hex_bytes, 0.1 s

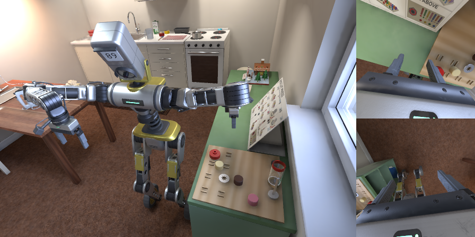R -497 525 605, 0 100 0, -95 0 32, 110. L 245 685 863, 7 100 -1, -22 0 -98, 60. Base. Camera 831, -6 59 81, 100 10 0

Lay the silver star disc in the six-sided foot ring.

80080080080080080000080080080080080080073B972800802
